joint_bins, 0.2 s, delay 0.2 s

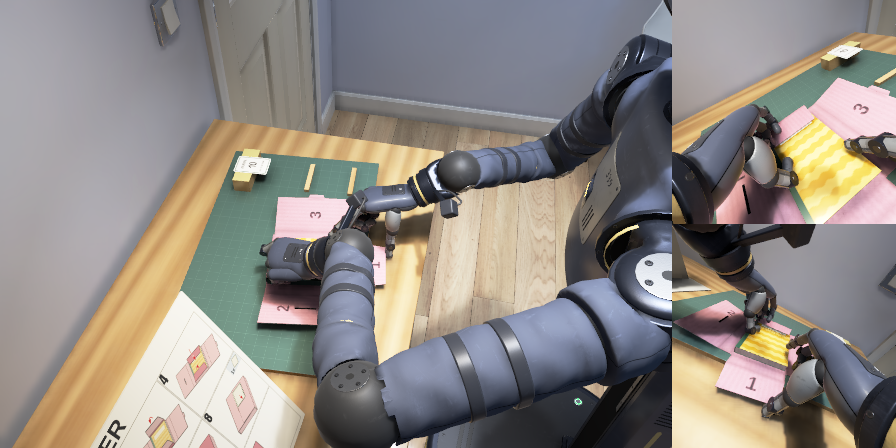R joints 13 27 -43 127 1 -62 49, 468 -30 34, 29 34 -90, 92 17 36, 69, tips 15 -11 123, 15 102 125, 6 43 74, -10 40 66, -22 39 60. L joints 81 37 -107 108 27 -53 104, 564 61 27, 12 -30 -95, -99 -2 -11, 26, tips 16 -18 107, 16 -75 108, 6 -43 74, -10 -40 66, -21 -39 60. Torso joints 687. Base. Camera 269 675 872, 22 -64 -73, -95 -32 -1

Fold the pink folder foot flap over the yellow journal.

135 126 130 129 134 121 126 154 128 129 128 128 128 128 128 128 128 128 128 128 128 128 128 128 128 128 128 128 128 128 74 128 128 128 128 128 128 128 128 128 128 128 128 128 128 128 128 128 128 128
